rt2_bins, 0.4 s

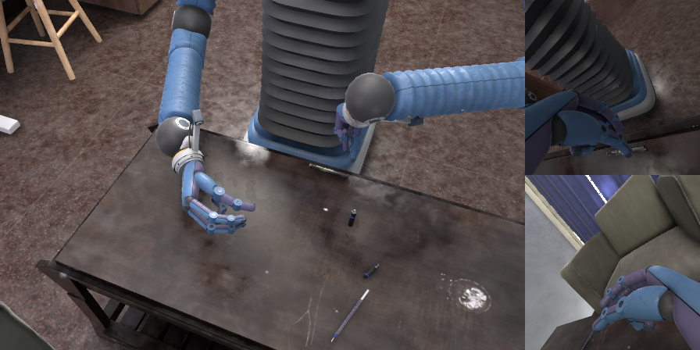R 787 60 143, 8 99 -12, 100 -8 0, 19, tips 15 24 144, 23 58 142, 6 58 142, -9 32 70. L 505 204 87, 8 5 -100, 91 41 9, 18, tips 15 -25 144, 23 -58 142, 6 -58 142, -9 -32 70. Camera 1203 262 807, -59 -23 -77, -37 93 0

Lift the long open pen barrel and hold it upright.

0 128 128 128 128 128 128 213 128 128 128 128 128 128 128 128 128 128 128 128 129 97 111 122 140 60 216 128 128 128 128 128 128 128 128 128 128 128 128
